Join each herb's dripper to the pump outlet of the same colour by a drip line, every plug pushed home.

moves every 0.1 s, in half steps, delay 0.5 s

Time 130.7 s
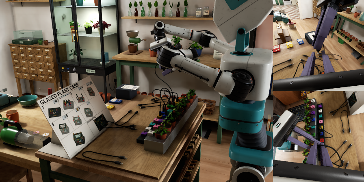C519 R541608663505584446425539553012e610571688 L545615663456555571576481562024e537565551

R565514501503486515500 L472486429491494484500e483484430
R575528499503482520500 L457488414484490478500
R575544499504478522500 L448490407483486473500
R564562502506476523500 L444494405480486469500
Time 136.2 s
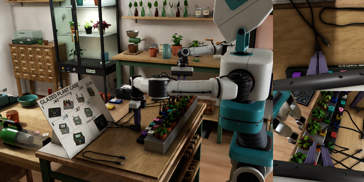C519 R568650656489588454403500523017e648590705 L502673592500600500533500595004e525590522

R504466518 L500480500
R507450526 L502468501502502501500
R506438531e507478499 L503458499
R500432525e496474498 L503446499504504505500
R491432513501500498540e486476497 L503438499506504506500e502462479
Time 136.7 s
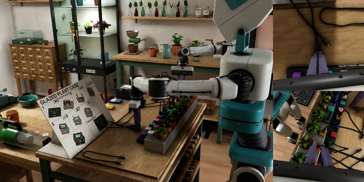C519 R568648657489588454403500523017e649589705 L502672592500600500533500595004e525589522

R479434493501502498540 L503428499507506508500
R466442475500504500540 L503418499507508508500
R454450455500504500540 L503408499508508511500
R443454441500506500540 L504398500511510513500
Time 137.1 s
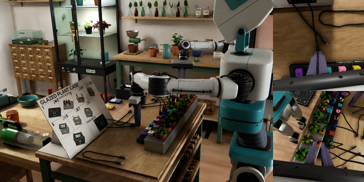C519 R569636663489588454403500523017e650585705 L502664592499600502534499594004e525585519

R439456432500506500540e433466478 L505394498512510515500
R438456429502506501540 L505390498512512515500
R437456431502508501540 L504390500511512517500
R437458431500508500527 L504390500513512518500
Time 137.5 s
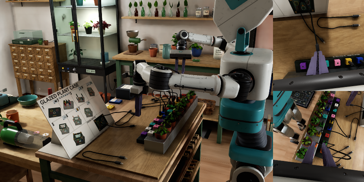C519 R563622660488588454403500525046e641580703 L503646592492599508539496592004e526576513

R438458433499508502500e437466457 L506390501513512518500e521460473
R442460435499506502500e445464455 L509390500513512518500
R452466445499504502500 L510390498512512520500
R461474459499504502500 L513392498510512519500
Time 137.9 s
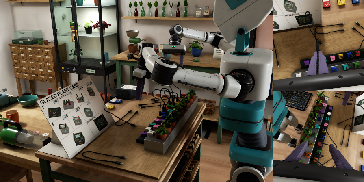C519 R549612645487589456404500529103e625573697 L504622592481596518547493588004e530567505

R474482473 L516394499510512519500
R486490484500502500500 L521394500509510521500
R493496492 L526396498510510519500
L530400495509508516500
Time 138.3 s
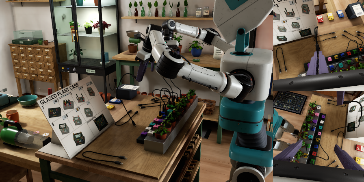C519 R536603630485589456406501534120e611566687 L505597592469590530556492582004e534559500

L538410493508506515500e526466489
L547420493506506514500e528466490
L550432490505506512500
L550442490504504509500
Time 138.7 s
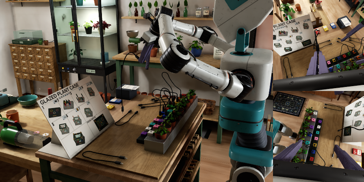C519 R531600625484589457407501536120e607564683 L510573591459582540564495576004e539552497

L549452492503504506500
L547462493503502504500
L541472490501502503500
L538480493
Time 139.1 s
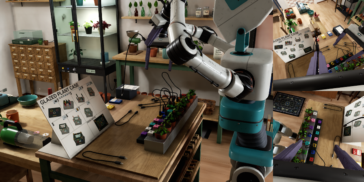C519 R531600625484589456407500536120e607564683 L519554590453574547569498573004e544545496

L533490493
L528498494
L520500497
L513502498
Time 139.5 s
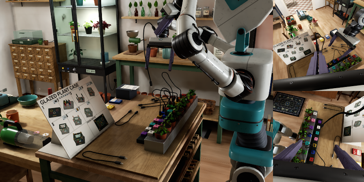C519 R531600625484589456407500536120e607564683 L529544588450571550570500571004e548540495

L507502499
hold
hold
hold
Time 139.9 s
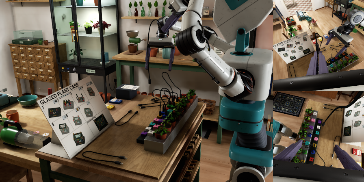C519 R531600625484589456407500536120e607564683 L536542586450571550571500571004e550539495

hold
hold
hold
hold
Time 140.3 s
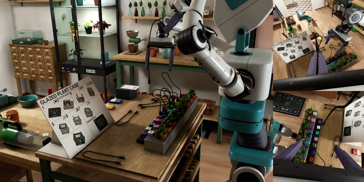C519 R531600625484589456407500536120e607564683 L538542586450571550571500571004e550538495

hold
hold
hold
hold
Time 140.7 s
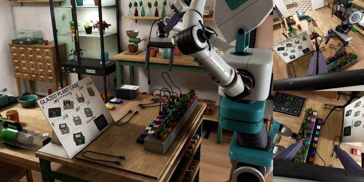C519 R531600625484589456407500536120e607564683 L538542586450571550571500571004e550538495

R491508486491500504460
R480518469482500509460
R467530451471500512460
R459536433466500514460e488554510
R460528429475500509460
R467516433487500507460
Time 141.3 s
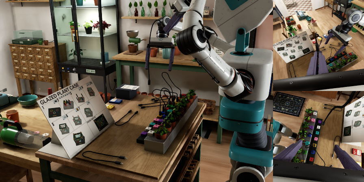C519 R531600624483588456407500536120e607565684 L538542586450571550571500571004e550538495

R476506442494500503460
R483502455497502501460
R489500469500502500480
R493498483500500500464
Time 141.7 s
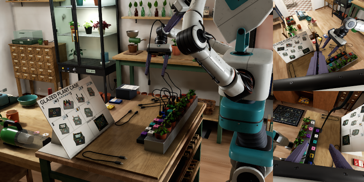C519 R523607612477575438407500536080e604575685 L538542586450571550571500571004e550538495

R496498491
hold
hold
hold
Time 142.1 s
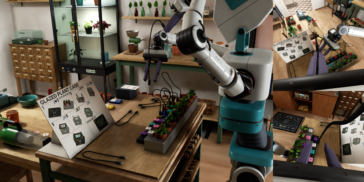C519 R518608600475572435407500536034e598576680 L538542586450571550571500571004e550538495

hold
R501512503 L494508499502498501500
R501526503503500499500e503504504 L487516500501496503500
R502546505e502510505 L478530500500494504500
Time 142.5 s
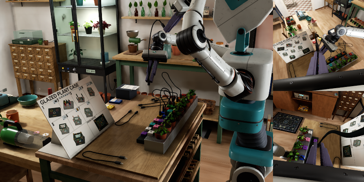C519 R517608599475572435407500536012e598576679 L538542586450571550571500571004e550538495

R501564507505500498500e502518505 L468544501502492505500
R502580505506500497500e498526504 L454562501503490506500
R503586504506500497500 L446572499503488508500
R502590501508500497500 L442580499503486511500
R502590501508500497500 L441582500503486511500e484534483
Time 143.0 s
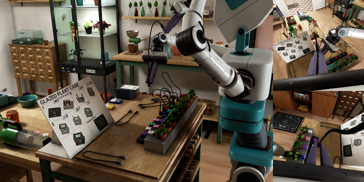C519 R518612599475573436407500536012e598578680 L536545586448570549569501572004e549540494

R504586497505500498500 L440582498503486511500e485532485
R506578494505500498500 L440582498504484509500e481534492
R507564488 L441582500504484509500e480534499
R509548480 L442580499503486511500
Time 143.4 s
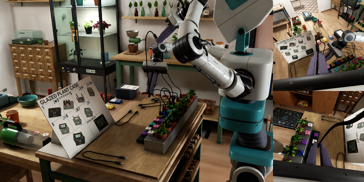C519 R518630600477576439407500536012e597585680 L525559586440566546563503578004e545548489

R511530474 L442578499503488511500
R512516473 L445574498503488511500
R509508478 L454564498504488509500
R505504487 L464550499503490508500
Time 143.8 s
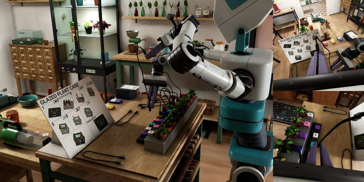C519 R519648599478579443407500536012e596591679 L512578586430560540553505585004e541555488

R503502495 L477532501502494505500
L487520500e497504501
L494510499502498501500
R500500500
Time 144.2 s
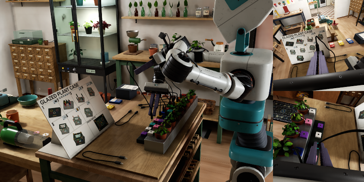C519 R521654594478579443407500536012e595593678 L499595586422553534544507590004e536564489

L500500500
hold
hold
hold
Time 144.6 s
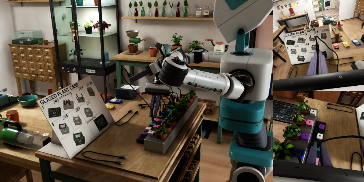C519 R522654592478579443407500536012e595593678 L494602586419550532540507591004e535566490

R499504497
R498508495
R499512497e496500495
R500512500e500496500
R500512500e500500500
R500512500e500504500
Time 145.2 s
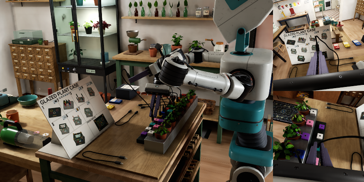C519 R522655592478579443407500536012e595593678 L494602586419550532540506592004e535566490

Re497506496
hold
hold
R500504500
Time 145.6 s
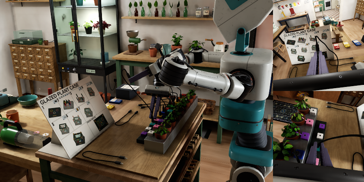C519 R521657592478579443407500536012e594593677 L494602586419550532540506592004e535566490

hold
R500508500
R501516498
R499520497
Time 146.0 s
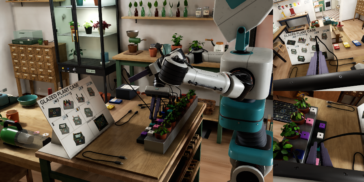C519 R522658592478579443407500536012e594594677 L494602586419550532540506592004e534565490

R499522497
R499520497
R501522498
R501526498
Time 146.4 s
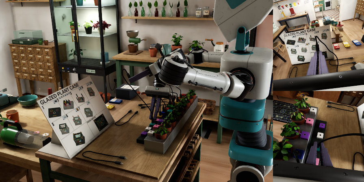C519 R522658592478579443407500536012e594594677 L494602586419549532540506592004e534565490

hold
R501522498
R501514498
R500510500
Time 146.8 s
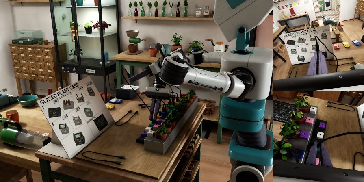C519 R521659592477578442407499536012e595595677 L495601586419549532540506592004e534565490

hold
hold
hold
hold
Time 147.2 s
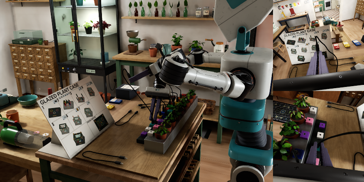C519 R521659592477578442407499536012e595596677 L494602586419549532540506592004e534565490

R500504500
R500500500503500499510
R500500500503500499509
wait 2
R500498500
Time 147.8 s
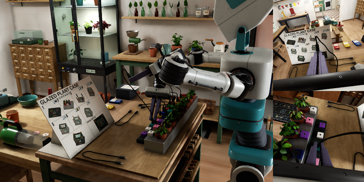C519 R521659592478579442407500536012e595595677 L494602585419549532540506592004e534565490

R503492504
R504484509
R508472520
R512458529500500500512
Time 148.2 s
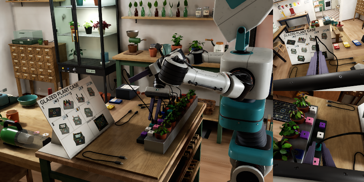C519 R521659592478579443407500536021e594595677 L494602586419550532540506592004e534565490

R516442533499502497500e524466528
R520432535501506494500e524456524
R524426528502512488500e522448518
R526426518501518480500 L500500500
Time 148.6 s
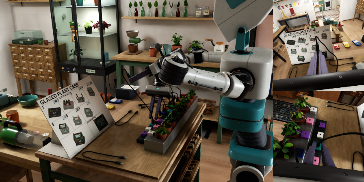C519 R522656594478579443407500536021e596593679 L494602586419550532540506592004e534565490

R522428509502528474500 L505504503499500502500
R514432503505534469500 L512512507501498503500
R500434500506536467500 L523520512503494504500
R486436497505538469500e475442453 L532528517502494505500
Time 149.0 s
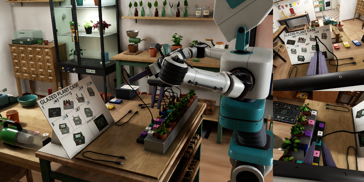C519 R527641601479581445409504541033e601584684 L494602586419550532540506592004e534565490

R473436495507538470500e471440439 L542538522501492507500
R464438495509538471500 L550542524503490508500
R462446491506534476500 L549538523503492506500
R461456488505528482500 L539532521503492506500e493496578
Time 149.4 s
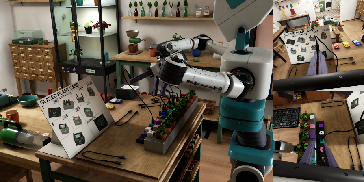C519 R530625603484586452424521562033e600572680 L497604587418548530538506592004e533565494

R466470487504518488500 L527524514e502486560
R467482485502510496500 L518516509500498500500e504486536
R465484481 L521516511
R466488480
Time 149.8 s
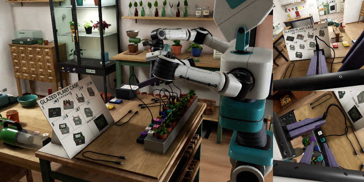C519 R523612601492591460451531581033e593561666 L507613592413542526532506595004e529566511

L504500505
hold
L498500499500500500500
R500500500
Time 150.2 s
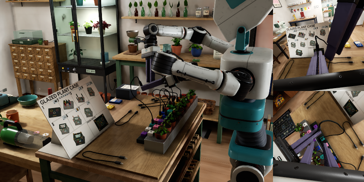C519 R517607599495593463460531586033e588559654 L511616594412541524528505596004e529564520

R498500499
R493502496498500499500
R486504493
R476506490498500499500
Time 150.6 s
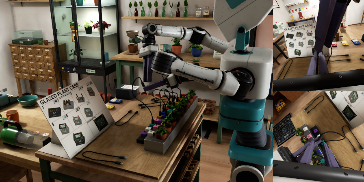C519 R516608598493593463460532586033e587560654 L511616594412541524529506596004e529564521

R469508486496500500500
R475508487
R484504492500500500500
R493502496
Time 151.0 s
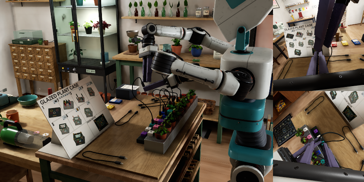C519 R514608597494592462460533586033e586561652 L511616594412541524529506596004e529564521

hold
hold
R500500500500500500467
hold
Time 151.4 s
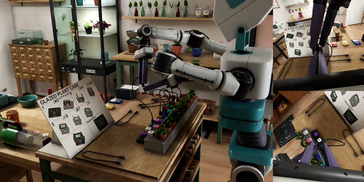C519 R509609595494592460460534585033e583564644 L511616594412541524529506596004e529564521

hold
hold
hold
hold
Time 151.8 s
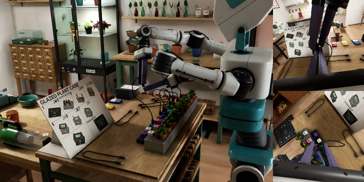C519 R509610595494592460460534585033e582564644 L511616594412541524529506596004e529564521

hold
hold
L500500500500500500520
hold
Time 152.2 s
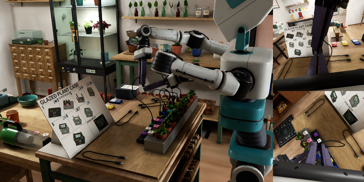C519 R509610595494592460460534585012e582564644 L511616594412541524529506596004e529564521

hold
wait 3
R497498501 L503498499
R497496501 L508496497e505486503
R499494502 L514494496e511472508
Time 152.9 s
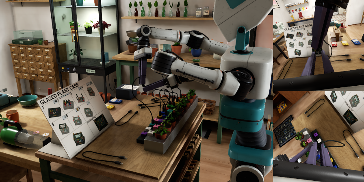C519 R509610595494592460460534585012e582564644 L511616594412541524529506596024e529564521

R501490503 L523488494e516462513
R511490510501496503500 L525486482e517456498
R528494519501488507500 L519484465498500495500e523454469
R549500531499480511500 L502482445496500486500e522464419
R570506539499470515500e550490610 L485482422493500478500
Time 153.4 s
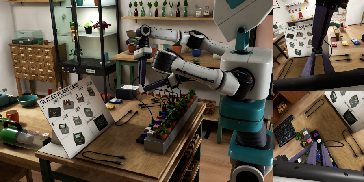C519 R508609595494592460460534585012e582564643 L513615594412540524529506596024e530561522

R581516543500462518500e559498610 L472484404490500472500e526526331
R583524544500456518500e559512602 L467486395490500468500e542548326
R578532546500454521500 L465488391490500463500
R574540548500456521500 L465494395490500463500
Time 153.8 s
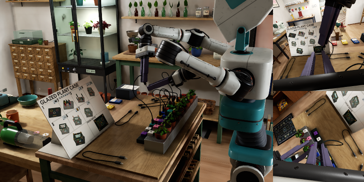C519 R514608599493592460451532581012e587562654 L516612586414545524529506595024e535552514

R565550544500456521500 L463506399489500465500
R554562535500456521500 L460522400488500467500
R537574524501460519500e536544539 L456534400489500465500
R521582511502468517500e521540525 L456542400487500464500
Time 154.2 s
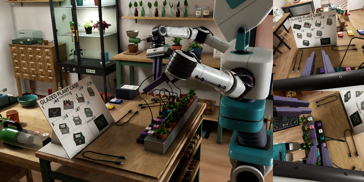C519 R532613609491590458424521562012e601563678 L509609563428566520531506595024e544561476

R510582498502478513500e507538513 L455546401487502464500
R507574488501488507500 L455548401489502465500
R503558481501494503500 L460554413489500465500
R501536476 L468562429488500467500e483492516
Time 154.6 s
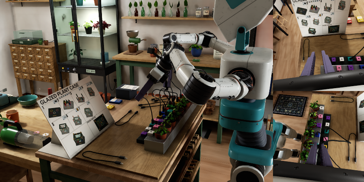C519 R544626617490589455406507534012e611574690 L501613541449585515533503594024e553574460

R503520477500500500500 L476578451487502468500
R503510481 L484594474490502472500
R501504489 L489604490492500480500
L490604497495500488500
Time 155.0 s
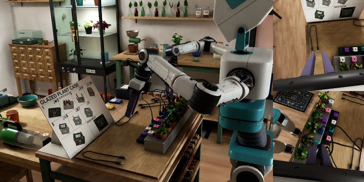C519 R546642615490589455403500523012e611581692 L491624520475597508535501594024e554578459

L492594498497500494500
L494576499e487512511
L496552500e495506504
L497530501e500504500
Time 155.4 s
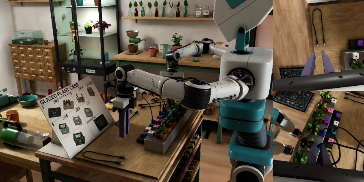C519 R546645610489589455403500523012e609582691 L487644513497600501536500593024e548578465

L500514500
hold
hold
hold
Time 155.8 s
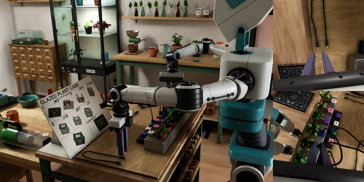C519 R546645610490589455403500523012e609582691 L486661513501600500536500593024e544581468

R500504500
R501510498
R501514498
R500514500
R500512500
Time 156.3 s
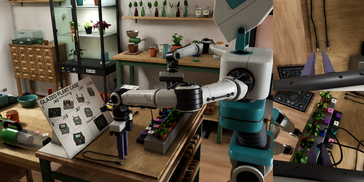C519 R546645610490589455403500523012e610582691 L486663513500600500536500593024e544581468

R500512500
R500510500
hold
hold
